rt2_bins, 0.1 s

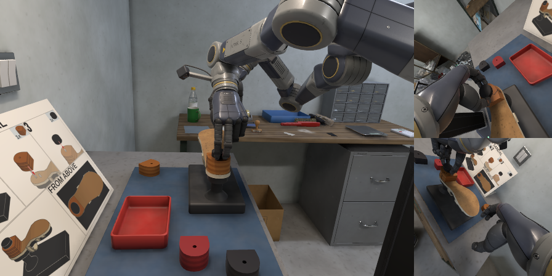R 407 -287 1080, 0 0 -100, 88 48 0, 69, tips 15 5 125, 24 89 125, 6 89 125, -10 40 67, -21 39 60. L 460 -28 1037, 0 0 -100, 4 -100 0, 31, tips 14 -23 124, 24 -69 125, 6 -69 125, -10 -43 56, -22 -42 51. Base. Camera 538 547 1252, -8 -95 -31, -100 7 4

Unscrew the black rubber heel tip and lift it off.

0 128 128 128 128 128 128 72 128 128 128 128 128 128 128 128 128 128 128 128 128 128 128 128 128 128 128 128 128 213 128 130 129 128 126 129 128 127 129 128 128 128 128 128 128 128 128 128
